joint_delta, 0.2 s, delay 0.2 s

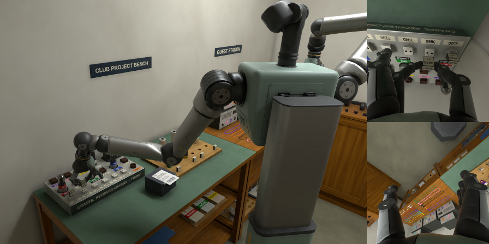R joints -9 138 24 121 -69 44 53, 416 -338 501, 0 0 -100, 0 100 0, 126, tips 0 -75 145, 23 74 147, 0 74 147, -23 74 147. L joints 14 20 82 83 9 -95 -142, 226 774 116, 22 15 -96, -65 76 -3, 16, tips 0 19 143, 23 -79 145, 0 -15 144, -23 -83 144. Torso joints 870. Base. Camera -843 501 845, 91 -14 -38, -14 -99 4

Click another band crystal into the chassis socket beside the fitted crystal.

L492497490491503518510485t500465479i500499500m500548462r500495496 B500500500
